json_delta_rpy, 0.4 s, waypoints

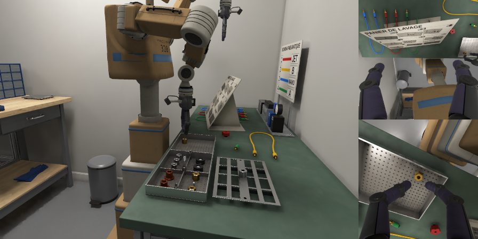R 225 -230 945, 0 -1 -100, -32 95 -1, 25, tips 0 -21 146, 0 21 146. L 375 168 1356, 0 0 -100, 0 -100 0, 126, tips 0 75 146, 0 -74 147. Base. Camera 340 -1101 1218, -15 96 -25, 99 16 1

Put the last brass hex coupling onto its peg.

{"right": {"position": {"x": -0.7, "y": 0.5, "z": -38.8}, "rotation": {"roll": 0.4, "pitch": 0.0, "yaw": -2.6}, "thumb": {"thumb_x": 0.0, "thumb_y": 0.6, "thumb_z": 0.0}, "index": {"index_x": 0.0, "index_y": 0.1, "index_z": -0.1}}, "left": {"position": {"x": -0.4, "y": -1.2, "z": 0.2}, "rotation": {"roll": 0.0, "pitch": -0.1, "yaw": 0.0}}, "base": {"forward": 0.1, "left": 0.1, "turn_left": 0.0}}
